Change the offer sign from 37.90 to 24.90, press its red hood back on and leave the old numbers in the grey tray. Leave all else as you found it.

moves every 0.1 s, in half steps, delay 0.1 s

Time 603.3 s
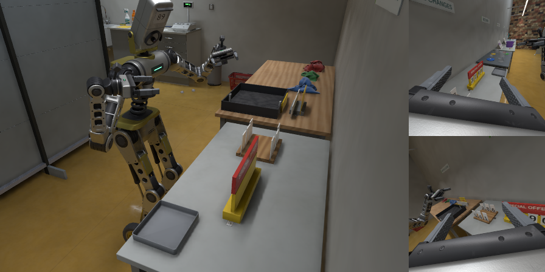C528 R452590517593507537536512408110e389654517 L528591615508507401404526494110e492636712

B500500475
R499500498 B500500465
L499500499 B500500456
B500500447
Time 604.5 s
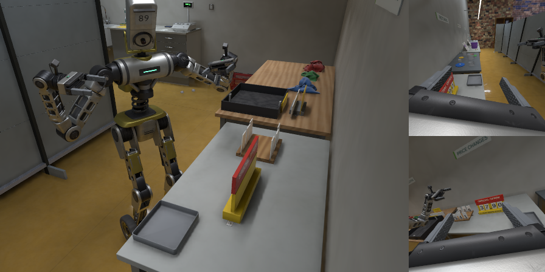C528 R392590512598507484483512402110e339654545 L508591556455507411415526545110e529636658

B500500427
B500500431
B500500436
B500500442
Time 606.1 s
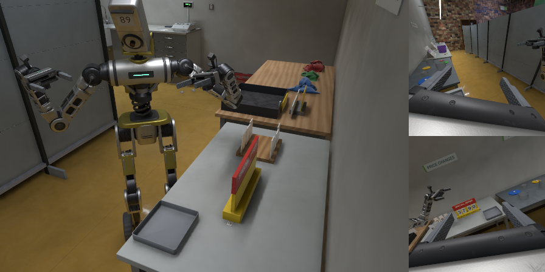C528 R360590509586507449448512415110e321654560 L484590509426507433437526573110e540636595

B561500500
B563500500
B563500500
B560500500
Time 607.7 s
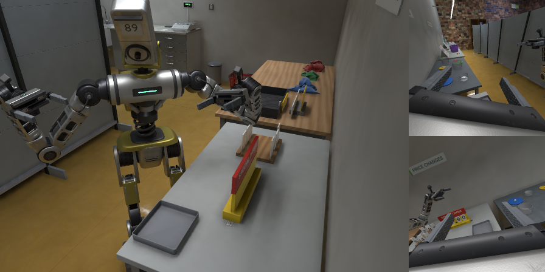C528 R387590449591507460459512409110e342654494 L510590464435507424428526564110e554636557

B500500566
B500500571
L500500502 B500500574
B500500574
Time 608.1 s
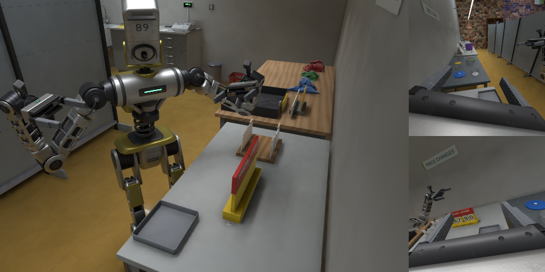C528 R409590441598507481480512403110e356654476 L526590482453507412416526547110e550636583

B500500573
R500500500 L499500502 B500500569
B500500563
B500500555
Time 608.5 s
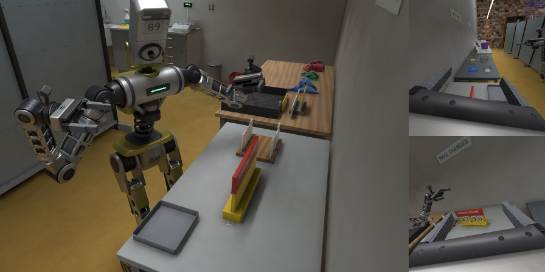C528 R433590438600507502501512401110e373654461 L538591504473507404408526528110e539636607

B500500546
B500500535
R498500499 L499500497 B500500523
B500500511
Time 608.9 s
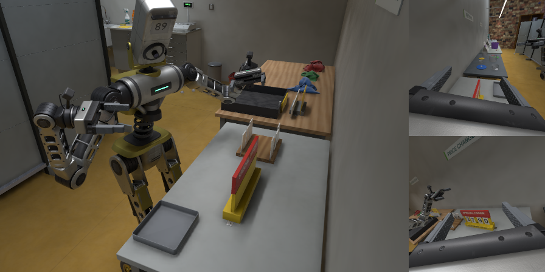C528 R445590439599507513512512402110e383654454 L543591516484507402405526518110e532636619

R497500500 L500500497
R497500500
hold
hold
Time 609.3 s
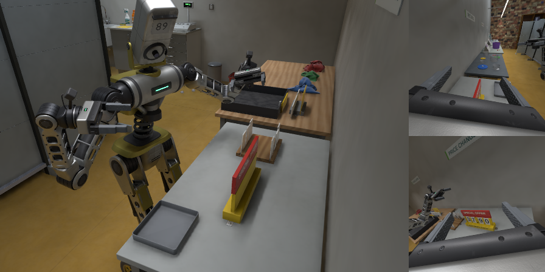C528 R445590439599507514513512402110e384654454 L543591516484507402405526517110e532636619

hold
E512503
E539509
E570516
E591520
E591520
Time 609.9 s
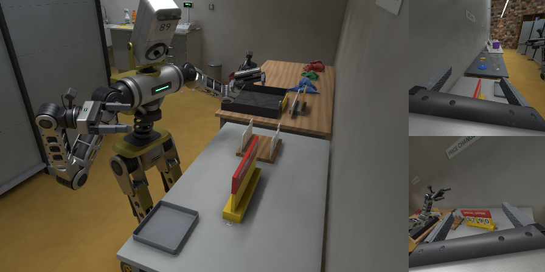C528 R445590439599507514513512402110e384654454 L543591516484507402405526517110e532636619

E569516
hold
hold
hold
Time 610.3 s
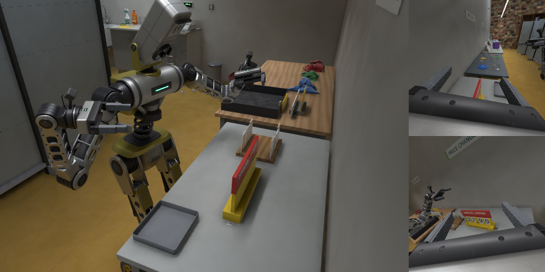C528 R446590439599507514513512402110e384654454 L543591516484507402405526517110e532636619

hold
hold
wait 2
R522510509495494504460 L504510503506500499460
R547524519489486510460 L509524505511500499460
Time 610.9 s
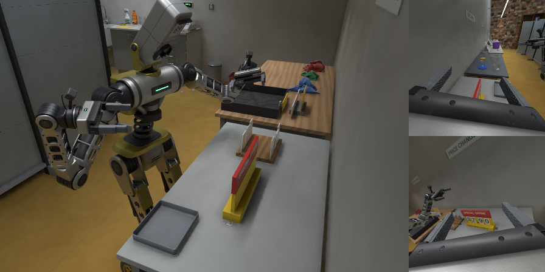C528 R446590439599507514513512402107e384654454 L543591516484508402405526517110e532636619

R567534527486480516460 L514536506518502500460
R580542532485476519480 L518546509522502500460
R587546536482476518500 L520550510526502498460
R589546536480474519500 L521552512526502498488
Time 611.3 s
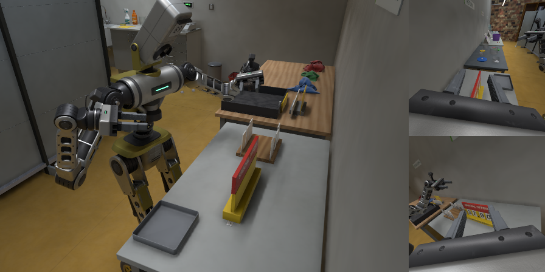C528 R462598445593521528528504404050e385650449 L546600518483522404405524522025e532633622

R588546535481474520500 L521552512526502498500
R587546533481474520500 L521554512528502498500
R585546532482474518500e544448445 L521552512526502498500
R582544531482476518500e567460451 L520550513527500500500
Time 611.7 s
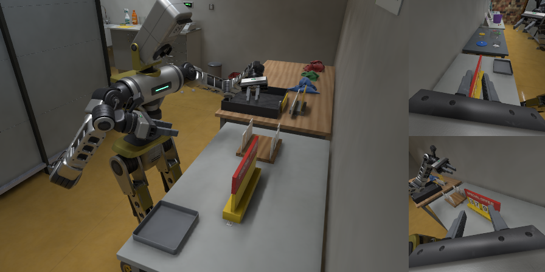C528 R482609453581540542548496412050e390639436 L551611520482541411406520528024e534629623

R585544532480476519500e592472460 L520550513527502500500
R587544531480476519500e609482473 L520552513526502498500
R587544531481474520500e621488487 L521552512526502498500
R587544531481474520500 L520550514528502498500
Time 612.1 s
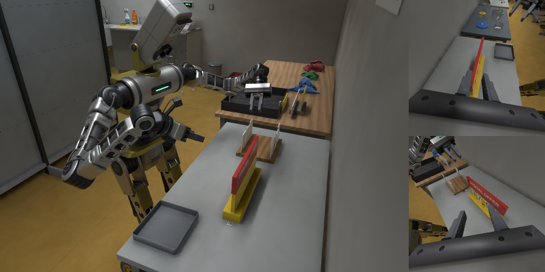C528 R500619460565558549564492424050e413634430 L555623523481558421407514533024e536626621

R587546533480474519500 L520552514528502498500
R587544531480474519500 L520552514527502500500
R587544531481474520500 L520550514527502500500
R587544531481474520500 L520550514526500498500
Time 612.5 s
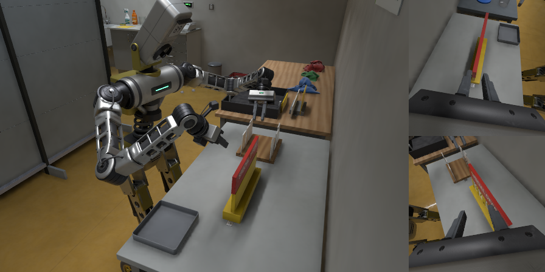C528 R519629467545573551580493440050e439629434 L560634526480574435407507537024e539625617

R586542529482476518500 L520548513526500498500
R580540527482476518500 L517542512523502497500
R564532522485480514500 L513532509517502498500
R546522517489486510500 L511522508512500501500
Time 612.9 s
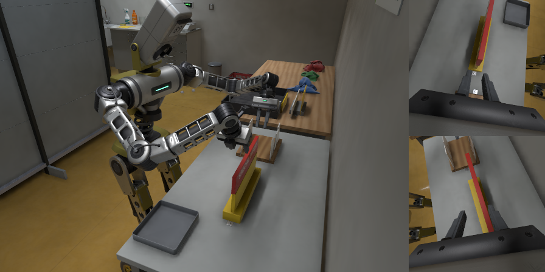C528 R537638473523585547590499457050e460620444 L564644529481585450408502538024e540625614

R527510509 L504512505506500499500
R508502503498498501500
R500500500
hold
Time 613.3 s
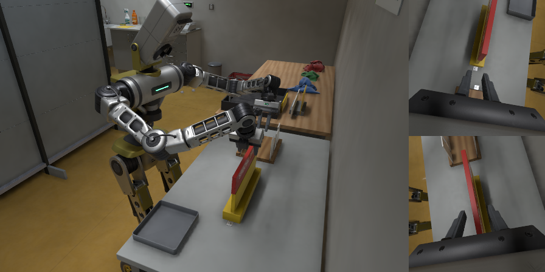C528 R542641475518587545592500462050e464618447 L565647530481586454408500539024e541625613

R501502502
R498518510
R496536520
R502550526
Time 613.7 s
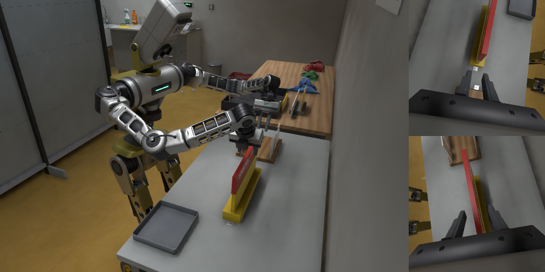C528 R542642476519587545592500462050e464619447 L565647530481586454408500539024e541625613

R507554528
R509550527
R509542522
R506524513
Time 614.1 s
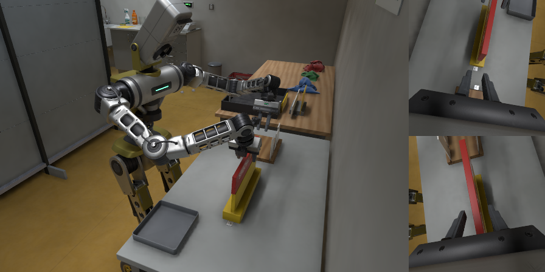C528 R543654482519587545592500461050e463625450 L565647530481586454408500539024e541625613

R502508504
hold
R500500500500500500460
R500500500500500500460
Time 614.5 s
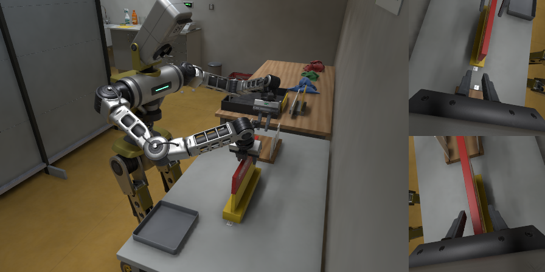C528 R543657483519587545592500461045e464626450 L565647530481586453408500539024e541625613

R500500500500500500471
hold
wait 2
R500486500
R500474500
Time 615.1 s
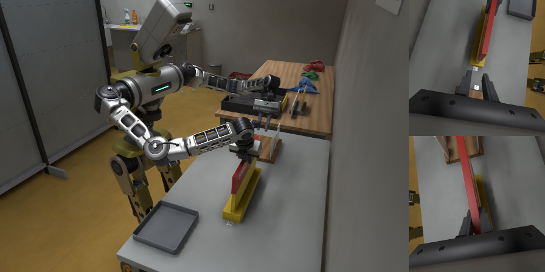C528 R543657483519587545592500461014e463626450 L565647530481586454408500539024e541625613

R500460500e510486502
R499456498
R497456495
R493450481
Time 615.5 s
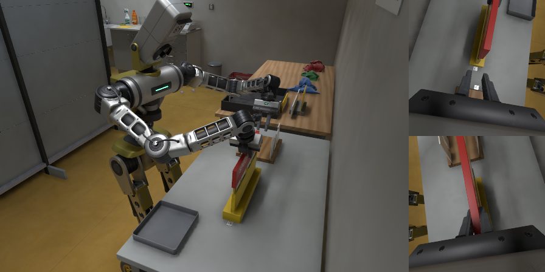C528 R543647483519587545592500461014e465622450 L565647530481586453408500539024e541625613

R478466451
R466486421 L497500495
R461496408 L488508475
R460500406 L477516453
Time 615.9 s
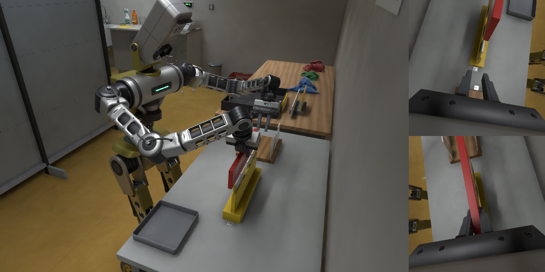C528 R537642468519587545592500461014e459620443 L564647528481586453408500539024e541626612

R460500404 L465522433
R460500404 L459526422
R460500406 L464524431
R464500413 L474516451
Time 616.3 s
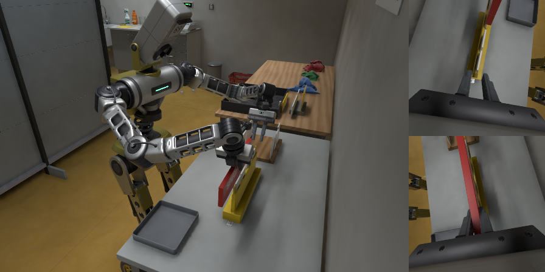C528 R528643446519587545592500461014e450618435 L556653512481587454408500539024e542631601

R473498431 L488508475
R482500453 L496502493
R491500478
R496498493
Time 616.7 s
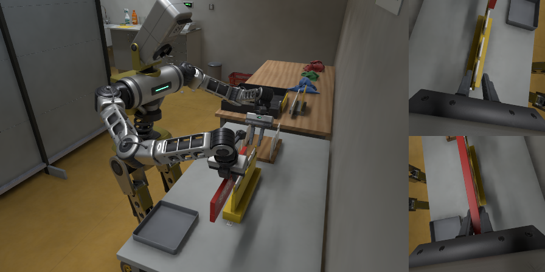C528 R523642436519587545592500462014e448615433 L554653509481586454408500539024e542632598

hold
hold
L497512495
L496526487
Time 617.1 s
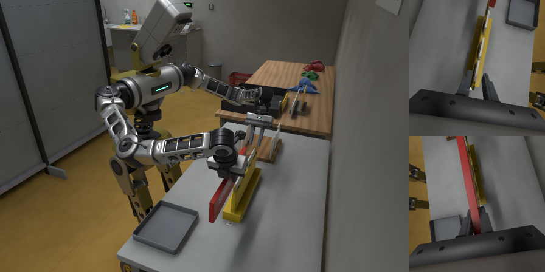C528 R523642435519587545592500461014e448615433 L554654509481586453408500539024e542632598

L494532483
L494532483
L493532486
L494526487500502500500
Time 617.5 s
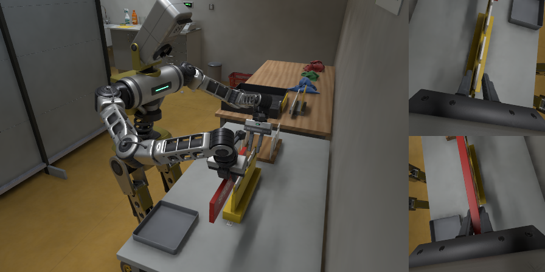C528 R523642435519587545592500461014e448615433 L552662505481586454408500539024e541635596

R500500500 L498514492
hold
hold
L498498501500500500476
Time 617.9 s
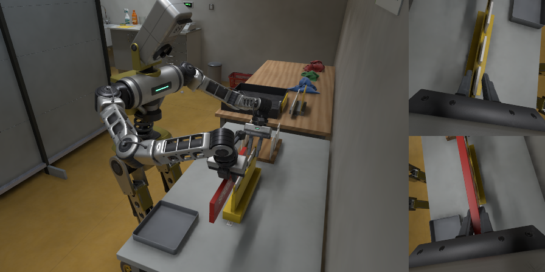C528 R523642435519587545592500461014e448615433 L552664504480587454408500539024e541636595

hold
L500500500
hold
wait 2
L500474500
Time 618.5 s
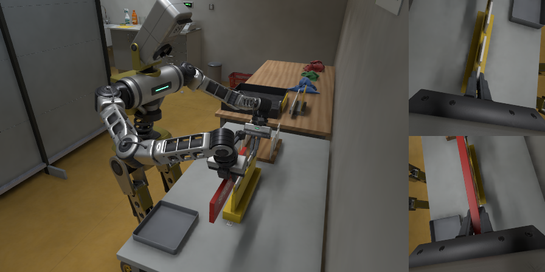C528 R523642435519587545592500461014e448615433 L552663504480587454408500539004e541636595

L500448500
L501430502
L500420500
L498416501
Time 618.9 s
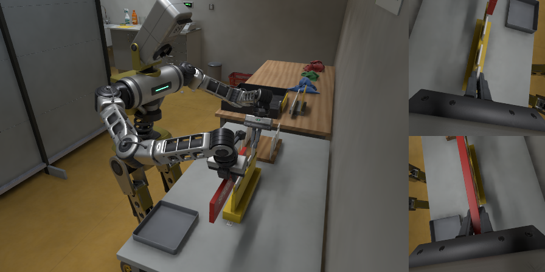C528 R523642435519587545592500461014e448615433 L552649504480586454408500539004e544630593

L489420501500502500500e513474480
Re502506504 L457448499494510496500
L421478499488518493500
L404496500485522492500
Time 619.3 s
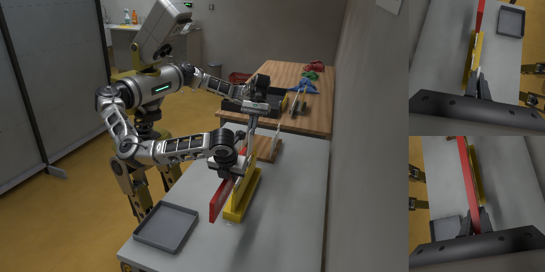C528 R523642435519587545592500461014e448616433 L543637504480585451411505546004e545628592

L399504498485524492500
L397512490484524490500
L401516480482524491500
L415520468482526491500
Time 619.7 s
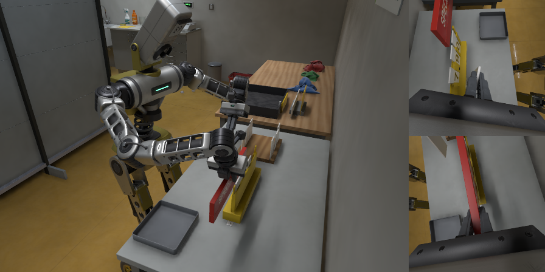C528 R523642435519587545592500461014e448616433 L520639502477580445422518559004e542634592

L429522459481528489500
L440524449481528489500
L446528444481528489500
L451532437481528489500
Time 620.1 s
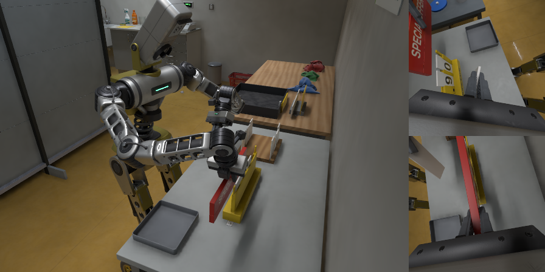C528 R523642435519587545592500461014e448616433 L508644492471575440436532570004e539639587

L456534433481528489500
L457534430481528489500
L457534430479526490500
L455534431479526490500e470524452
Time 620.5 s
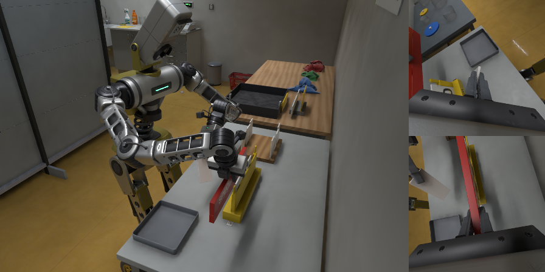C528 R523642435519587545592500461014e448616433 L496653475463568436458549576004e533645574

L458534432480528487500e471520450
L458534432480528487500
L457534430481526489500
L457534430481526489500
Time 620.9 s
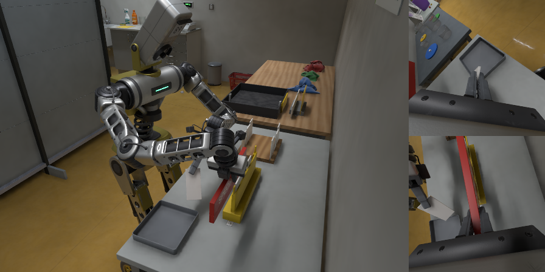C528 R523642435519587545592500461014e448616433 L486660460455562436479563575004e527649562

L458534432481528489500
L459532435481526489500
L461528439481524489500
L471522454487518491500
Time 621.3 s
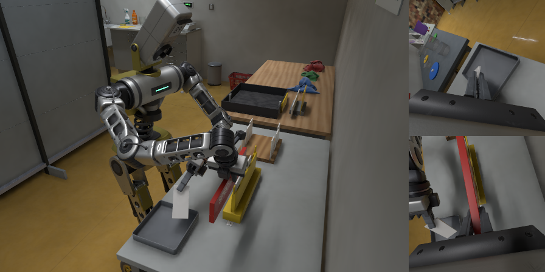C528 R523642435519587545592500461014e448616433 L476668445447557437500574567004e520648550

L482516469491512495500
L493508486
L498502496
hold
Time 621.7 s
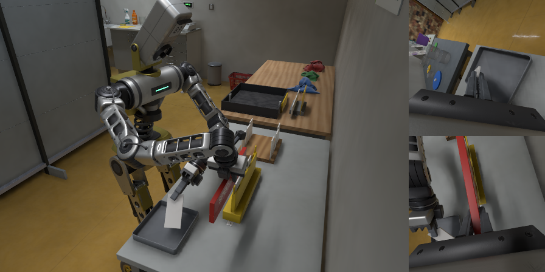C528 R523642435519587545592500461014e448616433 L474670441445556438505577564004e517647546

hold
L501512497
L501526493
L500534491
L501534493
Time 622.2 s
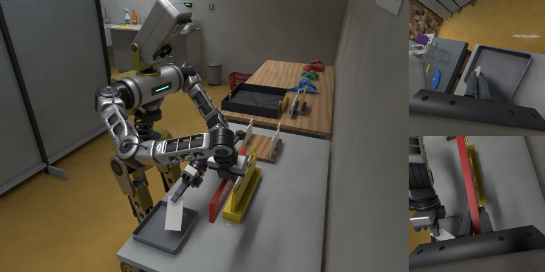C528 R523642435519587545592500461014e448616433 L474674440445556438505577564004e515648545

L501532493
L501526493499500498540
L501516497500500500540
L500504500500500500540
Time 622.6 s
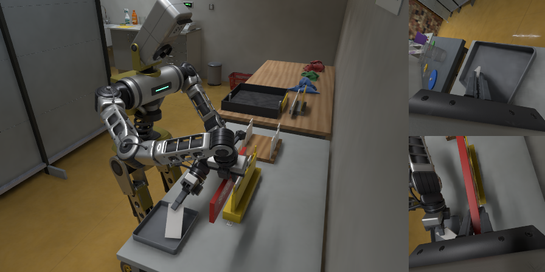C528 R523642435519587545592500461014e448616433 L474680439445556438505577564021e513649544

L500500500500500500539
hold
hold
hold
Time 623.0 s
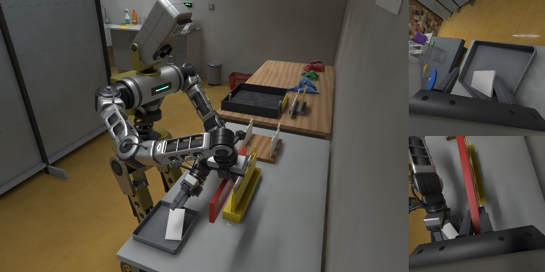C528 R523642435519587545592500461014e448616433 L474680439444556438505577564076e513649544

hold
L502492517
L503484534
L503470538e521506534
L504454536e523500529
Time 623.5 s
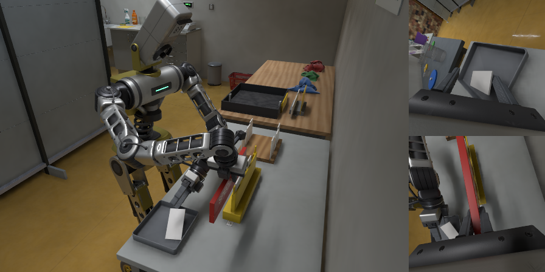C528 R523642435519587545592500461014e448616433 L474677444445556438505577564076e516650550

L510440539503496501500e532494529
L519436544506492504460
L527448545512484507460
L530464543519474511460
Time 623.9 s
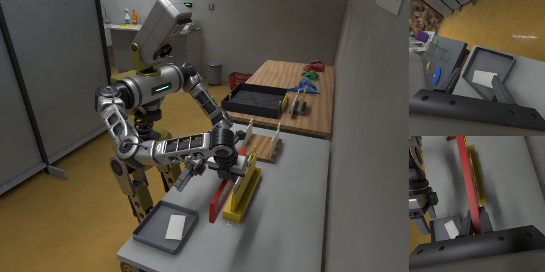C528 R523642435519587545592500461014e448616433 L479664454448557437498573568040e524649557

L535474543520470513484
L537476544520472513500
L538478546520472513500
L541476547520470513500
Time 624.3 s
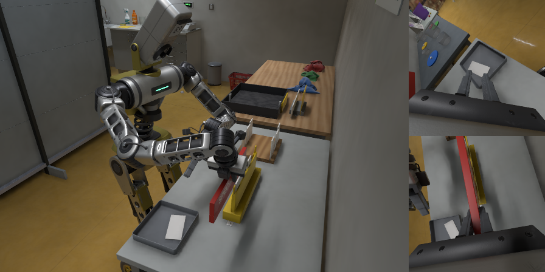C528 R523642435519587545592500461014e448616433 L487658464457563435476561575024e529648565

L539476548522470514500
L539476548521472512500e514494529
L539478548520472513500
L538480546520470513500
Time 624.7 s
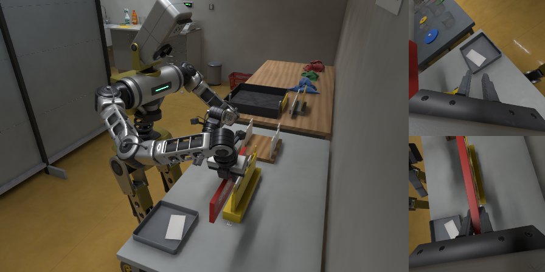C528 R523642435519587545592500461014e448616433 L496653475465569436453546575024e532646572

L540480545521470512500
L543482541521472512500
L545484538520472513500
L549488536520472513500
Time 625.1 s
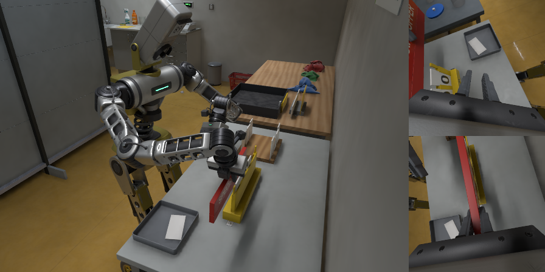C528 R523642435519587545592500461014e448616433 L505649484472575441433529568024e536643578

L562490536520472513500
L580492536519472511500
L594498532518474509500
L604506525518476509500
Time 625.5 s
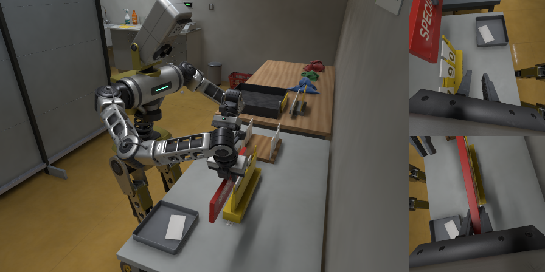C528 R523642435519587545592500461014e448616433 L522647492477581447418513555024e540638584

L607510519516478510500
L605514513515478508500
L585522505512482505500
L557532494509486505500
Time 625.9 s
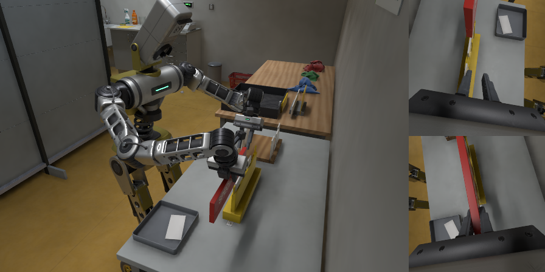C528 R523642435519587545592500461014e448616433 L544651495480586453409502542024e542634585

L522542482
L499548476
L490548476e485524483
L491540478
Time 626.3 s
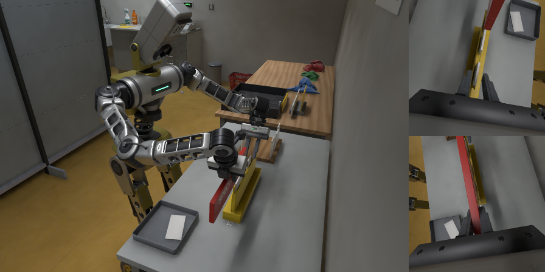C528 R523642435519587545592500461014e448616433 L546660490480586454408500540024e541637582

L494524487
hold
hold
L500500500500500500476
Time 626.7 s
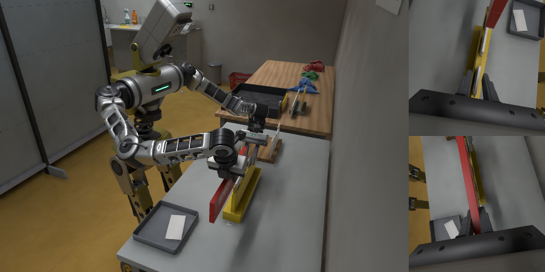C528 R523642435519587545592500461014e448616433 L546663489480586454408500539024e540638581

hold
hold
hold
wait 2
L500474500
